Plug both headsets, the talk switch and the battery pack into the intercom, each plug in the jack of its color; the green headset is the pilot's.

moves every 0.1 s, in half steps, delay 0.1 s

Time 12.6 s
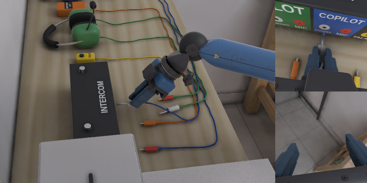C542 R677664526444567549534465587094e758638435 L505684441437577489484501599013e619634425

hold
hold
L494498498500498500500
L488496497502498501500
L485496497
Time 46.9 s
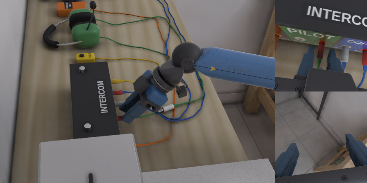C542 R677664526444567549534465587094e759638435 L500680426437577489483500599029e617633421

L579488543500484500500
L585498549500482500500
L587504550499480497500
L586506552499480497500
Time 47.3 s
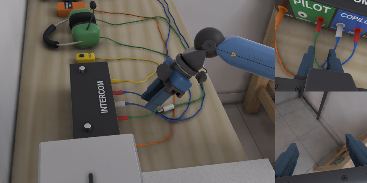C542 R677664526444567549534465587094e758638435 L517677435438577483473500596029e629637422

L582506550501480498500
L576506545501482498500
L562504536501486498500
L541502525500490500500
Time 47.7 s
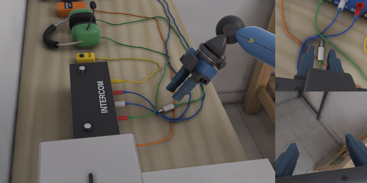C542 R677664526444567549534465587094e758638435 L535678446443578474459500591029e638638422

L522502514500494500500
L508502506
hold
hold
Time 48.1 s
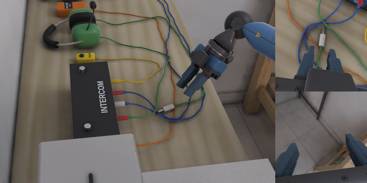C542 R677664526444567549534465587094e758638435 L541679450444578471454500589029e640638422

hold
L479510491501500498495
L457522481501498498500
L448526477
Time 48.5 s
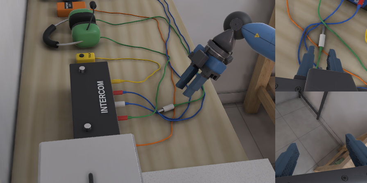C542 R677664526444567549534465587094e758638435 L539680449444578472454500589029e639638422

L451528480
L467530485
L484530492
L495526497500500500500
